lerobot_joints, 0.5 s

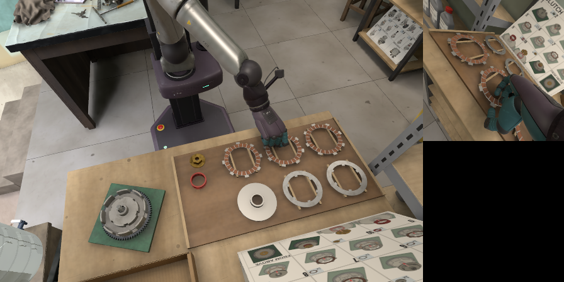R joints 10 22 38 103 -36 25 31, 546 202 11, 0 1 -100, 94 33 0, 17, tips 17 24 107, 17 70 108, 6 43 74, -10 40 66, -21 39 60. Torso joints 476. Camera 911 -68 689, -53 11 -84, 29 95 -6
{"j1.pos": 9.6, "j2.pos": 22.4, "j3.pos": 37.9, "j4.pos": 103.1, "j5.pos": -36.3, "j6.pos": 24.8, "j7.pos": 30.7, "grip.pos": 18, "thumb_x.pos": 16.7, "thumb_y.pos": 24.2, "thumb_z.pos": 106.7, "index_x.pos": 17.0, "index_y.pos": 69.7, "index_z.pos": 107.7, "middle_x.pos": 6.2, "middle_y.pos": 43.3, "middle_z.pos": 74.2, "ring_x.pos": -9.7, "ring_y.pos": 40.4, "ring_z.pos": 66.1, "little_x.pos": -21.4, "little_y.pos": 39.4, "little_z.pos": 59.9, "t1.pos": 475.6}

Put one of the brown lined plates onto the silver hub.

{"j1.pos": 9.6, "j2.pos": 22.4, "j3.pos": 37.9, "j4.pos": 103.1, "j5.pos": -36.2, "j6.pos": 24.8, "j7.pos": 30.6, "grip.pos": 9, "thumb_x.pos": 17.7, "thumb_y.pos": 29.2, "thumb_z.pos": 106.7, "index_x.pos": 17.8, "index_y.pos": 60.7, "index_z.pos": 107.7, "middle_x.pos": 6.2, "middle_y.pos": 43.3, "middle_z.pos": 73.5, "ring_x.pos": -9.7, "ring_y.pos": 40.5, "ring_z.pos": 66.1, "little_x.pos": -21.0, "little_y.pos": 39.6, "little_z.pos": 59.1, "t1.pos": 475.6}
